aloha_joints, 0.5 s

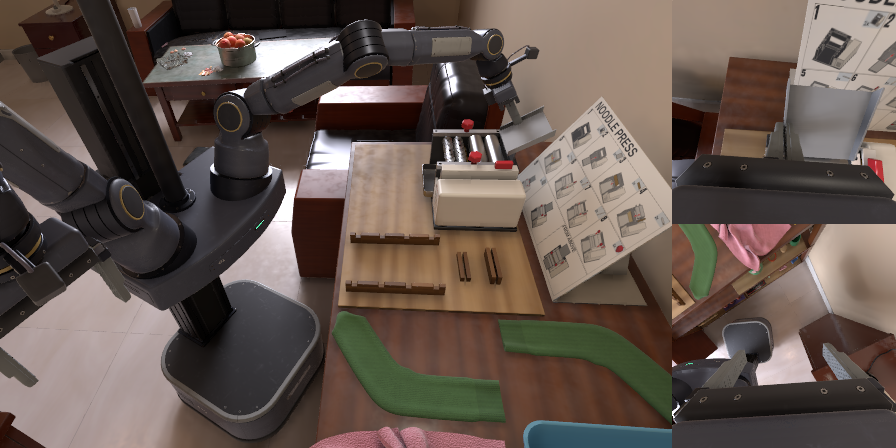R joints 49 1 35 81 -20 94 -16, 364 -405 394, 0 0 -100, 0 -100 0, 110. L joints 9 57 -67 49 58 54 -35, 632 602 196, 47 21 -85, 42 -91 1, 2. Torso joints 510. Base. Camera 766 -461 786, -41 59 -69, 85 52 -6
[0.163, 0.993, -1.176, 0.848, 1.006, 0.945, -0.617, 0.02, 0.862, 0.009, 0.619, 1.408, -0.344, 1.635, -0.281, 1.00, 0.510, 0.000, 0.000, 0.000]

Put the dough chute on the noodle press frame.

[0.167, 1.000, -1.162, 0.860, 1.012, 0.927, -0.628, 0.00, 0.861, 0.010, 0.620, 1.407, -0.345, 1.636, -0.280, 1.00, 0.510, 0.000, 0.000, 0.000]
